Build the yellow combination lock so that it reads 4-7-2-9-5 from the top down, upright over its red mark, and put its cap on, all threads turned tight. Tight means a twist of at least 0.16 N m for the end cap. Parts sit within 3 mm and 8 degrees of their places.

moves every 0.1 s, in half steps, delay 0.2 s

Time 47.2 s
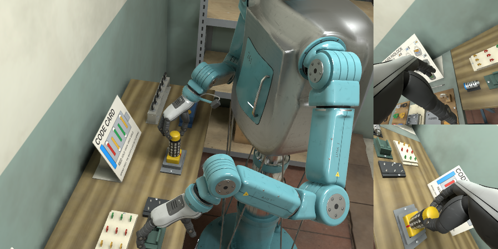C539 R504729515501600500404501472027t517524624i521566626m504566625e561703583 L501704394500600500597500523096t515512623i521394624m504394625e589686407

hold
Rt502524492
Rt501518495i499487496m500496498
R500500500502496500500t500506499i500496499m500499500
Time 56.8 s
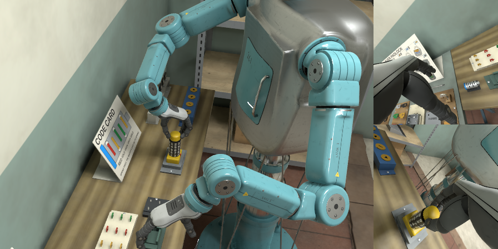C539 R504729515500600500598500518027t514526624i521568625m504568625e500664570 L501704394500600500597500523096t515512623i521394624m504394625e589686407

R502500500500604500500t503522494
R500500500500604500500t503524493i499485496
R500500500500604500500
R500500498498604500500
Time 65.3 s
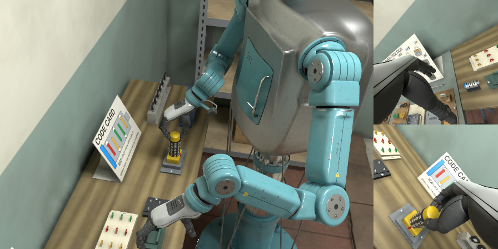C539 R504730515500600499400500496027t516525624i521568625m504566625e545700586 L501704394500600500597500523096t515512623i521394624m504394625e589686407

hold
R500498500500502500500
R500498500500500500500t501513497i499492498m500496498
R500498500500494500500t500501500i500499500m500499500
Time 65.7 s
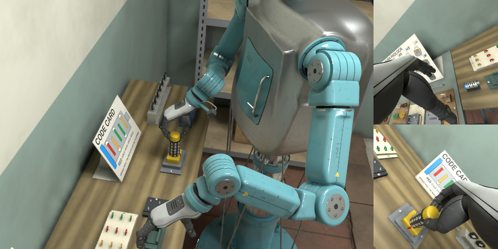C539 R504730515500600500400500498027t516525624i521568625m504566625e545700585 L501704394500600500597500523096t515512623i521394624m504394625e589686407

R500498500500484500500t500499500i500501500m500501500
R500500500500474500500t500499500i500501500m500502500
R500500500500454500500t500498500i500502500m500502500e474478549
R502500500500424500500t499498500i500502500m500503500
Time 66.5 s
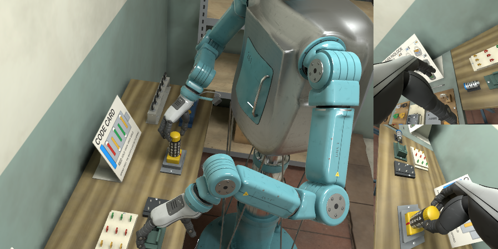C539 R504730515499600501423500436038t516520625i521573626m504572626e536692600 L501704394500600500597500523096t515512623i521394624m504394625e589686407

R500500500500396498500
R498500500500398498500
R498500502500400498500
R498500502500398498500
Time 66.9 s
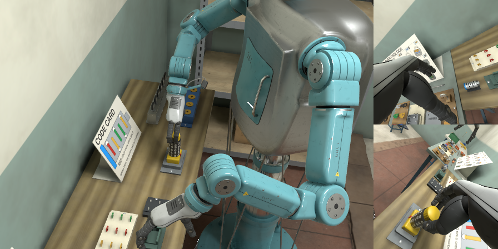C539 R505730515499600501490501401040t516519625i521574626m504574626e521677609 L501704394500600500597500523096t515512623i521394624m504394625e589686407

R498498500500396498500
R500498498500394498500
R500500498500394498500
R500500500500396500500
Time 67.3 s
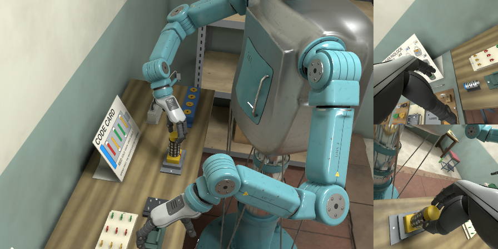C539 R504730515499600500569500428040t516519625i521574626m504574626e507668597 L501704394500600500597500523096t515512623i521394624m504394625e589686407

R500500500500396500500
R500500500502396500500
R500500500502396502500
R498500500500394502500e488478419
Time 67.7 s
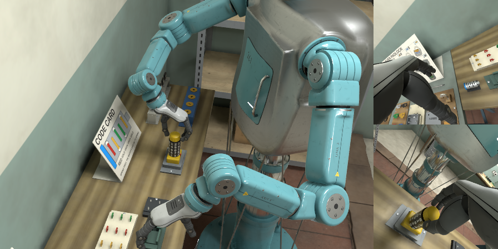C539 R505730515500600499599499487040t516519625i521574626m504574626e502667582 L501704394500600500597500523096t515512623i521394624m504394625e589686407

R498500500500410500500
R498500500502452500500
R500500500
hold
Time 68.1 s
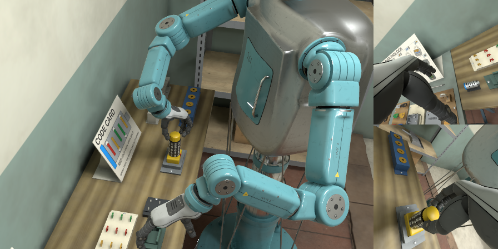C539 R504730515501600500585499553040t516519625i521574626m504574626e500663565 L501704394500600500597500523096t515512623i521394624m504394625e589686407

hold
R500500500498502500500t500506500i500495500m500495500
R500500500498504500500m500494500
R500500500500508500500t500506500i500495500m500494500
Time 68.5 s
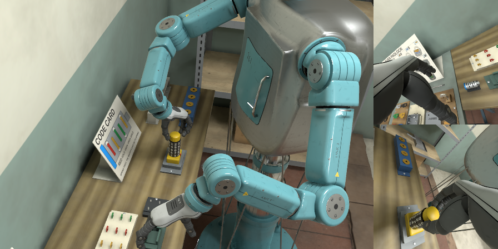C539 R504730515500600500584500555039t516520625i521574626m504574626e500663564 L501704394500600500597500523096t515512623i521394624m504394625e589686407

R500500500502512500500t499500500i500494500m500494500
R500500500500520500500i500499500m500494500
R500502500500532500500t501506499i499497499m500498499
R500502500500562500500t502517496i499492498m500497498
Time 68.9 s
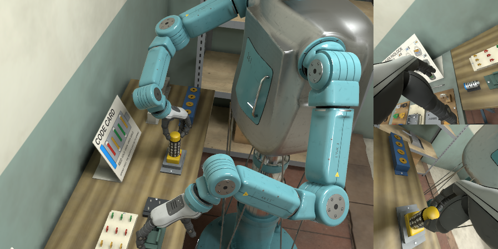C539 R504729515500600500587499548030t515522625i522568626m504567626e500663565 L501704394500600500597500523096t515512623i521394624m504394625e589686407

R500502500500590500500t503525493i499486496m500494497e505512571
R502500500500602500500t503525492i499485495m500492497
R502500500500604500500i499484495m501491497
R502500500500604500500t503524493
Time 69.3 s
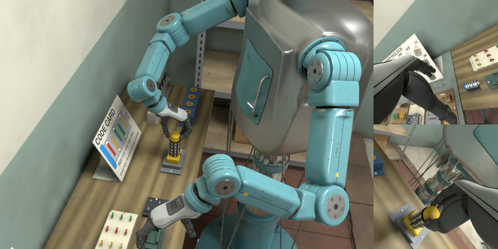C539 R504730515500600500600500498027t515525624i521568625m504567625e501666574 L501704394500600500597500523096t515512623i521394624m504394625e589686407

R500500500500604500500
R500500500500604500500e534504587
R500500500498604500500
R500500500498602500500
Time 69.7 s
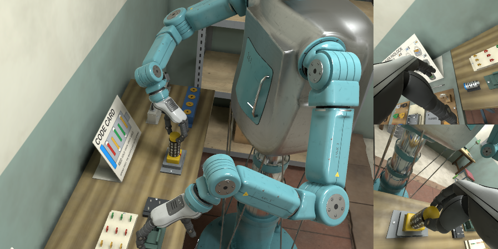C539 R505730515500600501570500428027t515525624i521568625m504567625e506669594 L501704394500600500597500523096t515512623i521394624m504394625e589686407

R502500498500600500500e554532548
R502500498500600500500
R500500498500604500500e572562513
R498500498500606502500
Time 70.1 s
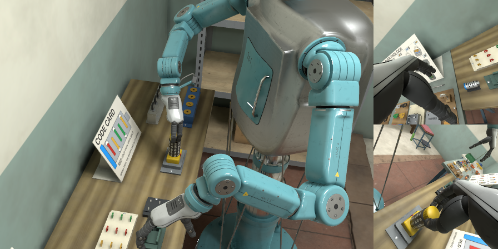C539 R505730515500600500501500400027t515525624i521567625m504567625e515672608 L501704394500600500597500523096t515512623i521394624m504394625e589686407

R498500498500606502500
R498500498500606502500
R498500500500606502500
R498500500502606502500e559562407
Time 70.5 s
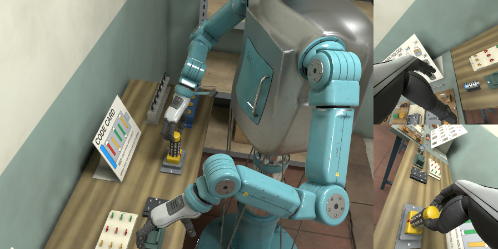C539 R505730515500600499424500435027t515525624i521567625m504567625e535690603 L501704394500600500597500523096t515512623i521394624m504394625e589686407

R498500500502602500500
R500498500502568500500
hold
R500498500502504502500
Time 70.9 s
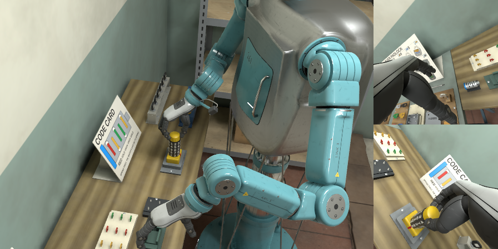C539 R504730515501600499400500493027t515525624i521567625m504567625e544699589 L501704394500600500597500523096t515512623i521394624m504394625e589686407

hold
hold
hold
hold
hold
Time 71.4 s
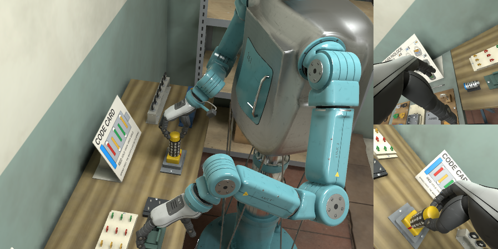C539 R504730515500600500400500498027t515525624i521568625m504567625e546700585 L501704394500600500597500523096t515512623i521394624m504394625e589686407

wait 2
R498496500500496500500t502514497i499491498m500495498
R498496500500490500500t500501500i500499500m500499500
R500498500500478500500t500499500i500501500m500501500
R502498500500464500500t500499500i500501500m500502500
R502498500500436500500t499499500i500502500m500503500e463468565
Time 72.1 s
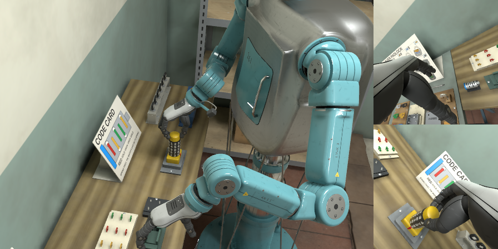C539 R504730515500600500400500494029t515524625i521568626m504567626e545700586 L501704394500600500597500523096t515512623i521394624m504394625e589686407

R500502500500410500500t499498500i500503500m500503500
R500502502500398500500t499496500i500504500m500505500
R502502502500394498500
R502500502500394498500t500499500
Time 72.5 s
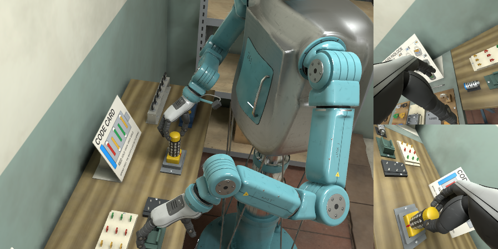C539 R504730515499600500413500451034t516521625i521570626m504570626e538693598 L501704394500600500597500523096t515512623i521394624m504394625e589686407

R500500502500396498500
R498500502500396498500
R498500502500396498500
R498500502500396498500
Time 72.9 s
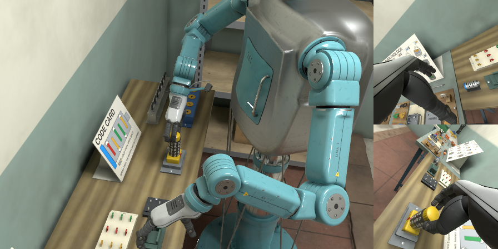C539 R505730515499600501473500404040t515519625i521573626m504574626e523679609 L501704394500600500597500523096t515512623i521394624m504394625e589686407

R500500500500396498500
R500500500500394498500
R500500500500394498500
R500500500502394500500
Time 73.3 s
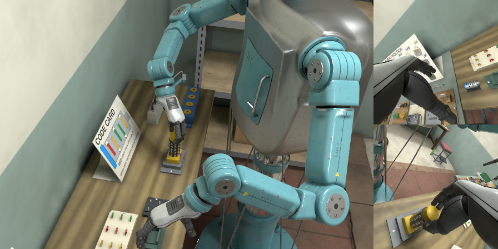C539 R504730515499600500548500412039t515519625i521573626m504574626e510669602 L501704394500600500597500523096t515512623i521394624m504394625e589686407

R500500500502396500500
R500500500500396500500
R500500502500394500500
R498500502502394502500
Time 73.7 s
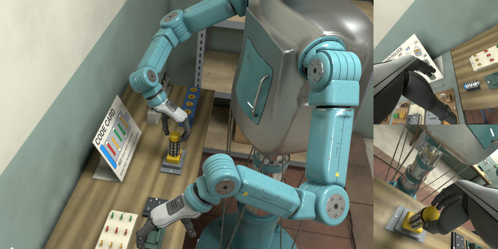C539 R504730515500600499596500472039t515519625i521573626m504574626e503667583 L501704394500600500597500523096t515512623i521394624m504394625e589686407

R498500500502402502500
R500500498500440502500
R500500500500480502500
hold
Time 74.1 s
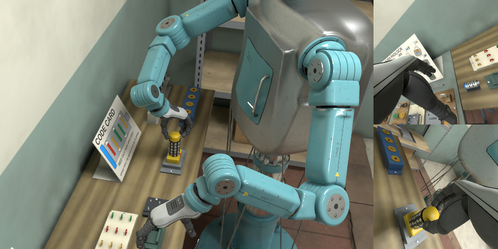C539 R504729516501600500588500547039t515519625i521573626m504574626e501664566 L501704394500600500597500523096t515512623i521394624m504394625e589686407

R500502500500500500500
hold
hold
hold
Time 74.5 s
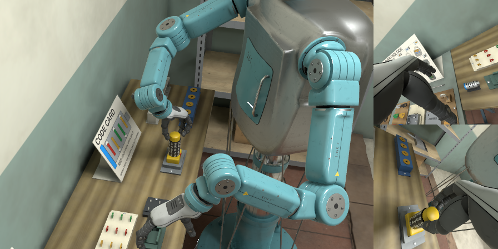C539 R504729516500600500584500555039t515519625i521573626m504574626e501664564 L501704394500600500597500523096t515512623i521394624m504394625e589686407

hold
hold
R500502500
hold
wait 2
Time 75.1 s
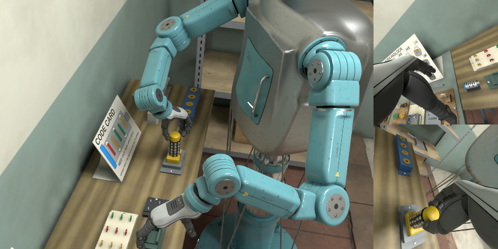C539 R504730516500600500584500555039t515519625i521573626m504574626e501664564 L501704394500600500597500523096t515512623i521394624m504394625e589686407

R500500500500502500500t500507500i500494500m500494500
R500500500500504500500e497494503
R500500500500508500500t500507500i500494500m500494500
R500498500500512500500t500501499i500499499m500494499
R502500502500520500500m500494499
R502500500500532500500t501509498i499494499m500498499
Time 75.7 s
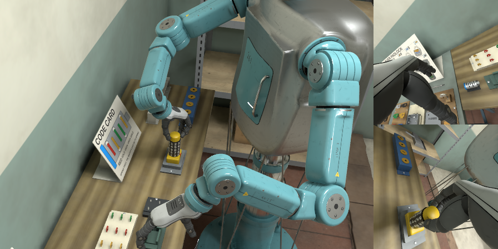C539 R504730516500600500585500552031t515523625i521569626m504569626e500663565 L501704394500600500597500523096t515512623i521394624m504394625e589686407

R500500500500560500500t502521495i499488497m500496498
R500500500500586500500t503526493i499486496m500495497
R500500502500598500500t503524494m500494498e510514582
R500500502500600500500t504525493i499484496m501493498
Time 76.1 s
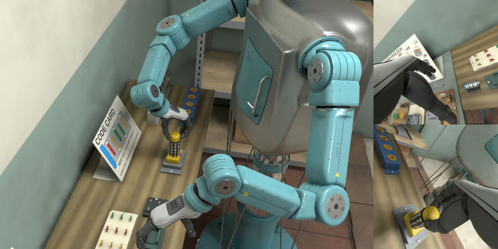C539 R504730515500600500596500527028t514524624i521568625m504567625e501665570 L501704394500600500597500523096t515512623i521394624m504394625e589686407

R502500500498600500500t505528491i499482495m501492497
R502500500498600500500t506530490i499480494m501490497
R500500500500602500500
R500500500500602500500
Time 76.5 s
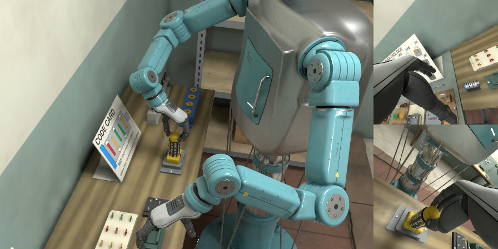C539 R505730515499600500589501455027t513525624i521568626m504567625e504669588 L501704394500600500597500523096t515512623i521394624m504394625e589686407

R500500500498600500500
R500500500498600500500
R502500500498600500500
R500500500500596500500
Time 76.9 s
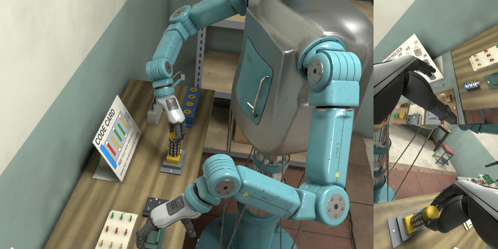C539 R504730515500600501534501406027t514525625i521568626m504567626e512671604 L501704394500600500597500523096t515512623i521394624m504394625e589686407

R498500500500578500500t510530490m500489496
R496500501500554502500
R496500501500534502500t516530490m500488495
R500500500500488500500
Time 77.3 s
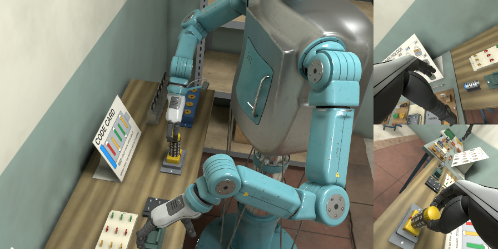C539 R505730515501600500469500405026t506526624i521566625m505569626e523678610 L501704394500600500597500523096t515512623i521394624m504394625e589686407

hold
hold
hold
hold
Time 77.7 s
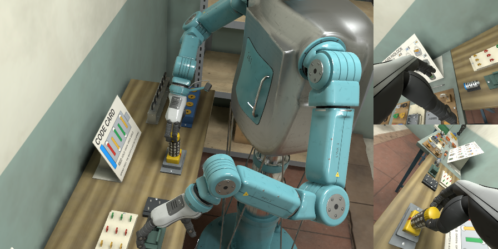C539 R505730515500600500466500406027t512525624i521565625m504569626e523679610 L501704394500600500597500523096t515512623i521394624m504394625e589686407

R500500500500496500500t507519495i499489497m500493498
R498500500500488500500t501503500i500498500m500499500
R498500502500488500500t500499500i500501500m500501500
R498498502500490500500t499499500i500501500m500502500
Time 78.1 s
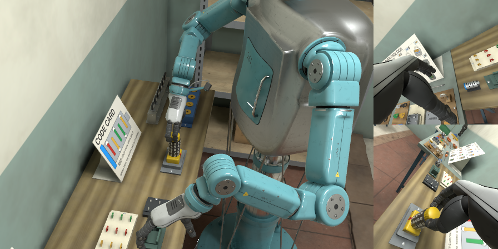C539 R505730515500600500468500405027t513525625i521566625m504569626e523678610 L501704394500600500597500523096t515512623i521394624m504394625e589686407

R500498500t499499499i500501499m500502499
R500494500t500498500i500502500m500502500
R500484500t501493500i499507500m500506500
R500474500t502489500i499513500m500511500
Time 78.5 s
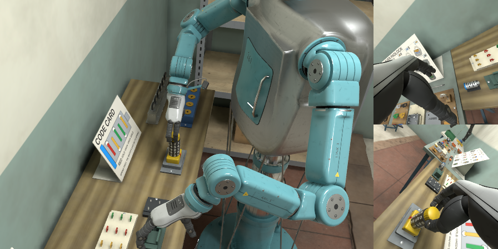C539 R505730515500600500475500403032t512523625i522568626m504571626e521677610 L501704394500600500597500523096t515512623i521394624m504394625e589686407

R500462502500498498500t502487499i499516499m500514499
R500454508t502491500i500510500m500509500
R493446526500496500500t501495500m500504500
R488444548
